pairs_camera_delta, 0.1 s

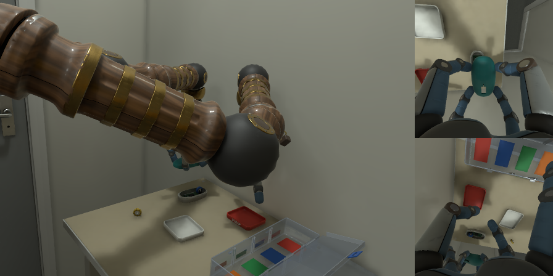R 104 116 976, -5 94 33, -99 1 -16, 33, tips 0 -26 178, 146 0 157, 0 26 179, -140 0 163. L -63 75 1150, -8 94 32, -99 -12 11, 73, tips 0 46 178, 47 -2 178, 0 -46 179, -46 -1 179. Camera 1366, 7 -95 -31

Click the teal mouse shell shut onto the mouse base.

R: position x=+20 y=+1 z=-28 rotation rx=-0.9 ry=+3.6 rz=+2.4 grip=+1 index index_x=+0 index_y=+0 index_z=+0 middle middle_x=+0 middle_y=+0 middle_z=+0 ring ring_x=-6 ring_y=+0 ring_z=-6 | L: position x=+13 y=+33 z=-4 rotation rx=+0.0 ry=+0.1 rz=-0.3 grip=-15 thumb thumb_x=-1 thumb_y=-11 thumb_z=-4 index index_x=-14 index_y=+4 index_z=-4 middle middle_x=-6 middle_y=+17 middle_z=-6 ring ring_x=+17 ring_y=-7 ring_z=-6
